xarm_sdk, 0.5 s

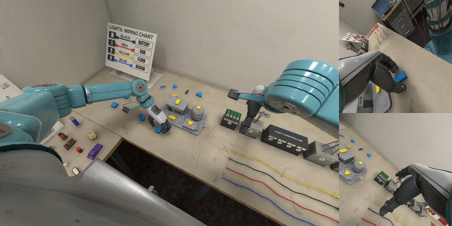R 463 -47 263, 0 0 -100, 100 0 0, 96, tips 15 -12 123, 21 106 124, 4 106 125. L 415 259 24, 0 0 -100, 4 100 0, 47, tips 15 -13 125, 21 -76 126, 4 -74 125. Base. Head 29 52. Camera 111 36 610, 55 30 -78, 48 -88 0
right.set_servo_cartesian([462.8, -46.7, 262.7, 180.0, 0.0, 90.0])
right.set_gripper_position(850)
right.move_thumb(15.0, -11.9, 123.1)
right.move_index(21.2, 105.6, 124.3)
right.move_middle(4.0, 106.2, 125.3)
left.set_servo_cartesian([414.6, 259.2, 23.7, 179.9, -0.1, 177.8])
left.set_gripper_position(418)
left.move_thumb(15.1, -13.0, 124.6)
left.move_index(20.9, -76.4, 125.7)
left.move_middle(4.2, -74.1, 125.4)
base.move(0.0, 0.0, 0.0)
head.move(28.6, 51.5)

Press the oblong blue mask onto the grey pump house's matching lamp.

left.set_servo_cartesian([415.5, 259.7, 20.7, 179.9, -0.1, 177.3])
left.set_gripper_position(330)
left.move_thumb(15.1, -20.8, 124.4)
left.move_index(20.9, -72.2, 125.5)
left.move_middle(4.2, -72.2, 125.3)
base.move(0.1, -0.1, 0.0)
